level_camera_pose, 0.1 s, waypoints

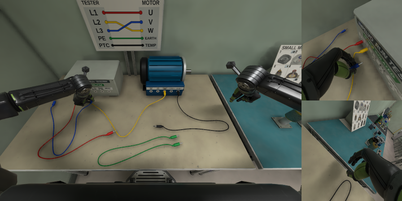R 438 442 357, -2 100 7, 95 0 30, 21, tips 15 29 124, 24 65 125, 7 65 125, -10 40 66, -22 39 60. L -369 524 416, 17 94 29, 98 -18 2, 8, tips 15 -34 124, 24 -57 126, 7 -57 125, -10 -43 56, -22 -42 51. Base. Head 0 52. Camera 585, 0 78 62, 100 0 0
R610611339498600507595500530021t500500500i500500500m500500500r500500500l500500500 L408631354517594529598482502008t500500500i500500500m500500500r500500500l500500500 B500500500 E500500

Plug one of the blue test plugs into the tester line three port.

R610611340497600507595500530022t499499501r500501499 L408632361517598510598483504000t502480493i497511496m499509496 B500500499 E502497
